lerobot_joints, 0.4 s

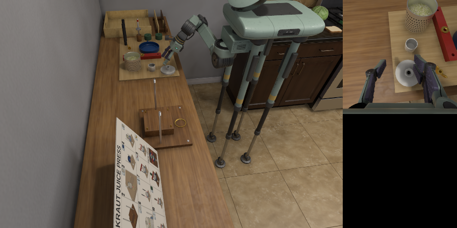R joints 81 100 -50 141 -84 95 70, 589 -48 126, 55 -6 -83, -11 -99 0, 68. Torso joints 610. Base. Camera 743 1206 907, -11 -69 -71, -99 15 1
{"j1.pos": 81.3, "j2.pos": 100.4, "j3.pos": -49.6, "j4.pos": 141.1, "j5.pos": -83.5, "j6.pos": 94.6, "j7.pos": 69.7, "grip.pos": 57, "t1.pos": 609.9, "forward.pos": 0.0, "left.pos": 0.0, "turn_left.pos": 0.0}

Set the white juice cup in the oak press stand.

{"j1.pos": 83.0, "j2.pos": 98.7, "j3.pos": -59.2, "j4.pos": 140.2, "j5.pos": -97.0, "j6.pos": 91.7, "j7.pos": 72.2, "grip.pos": 57, "t1.pos": 609.9, "forward.pos": 0.0, "left.pos": 0.0, "turn_left.pos": 0.0}
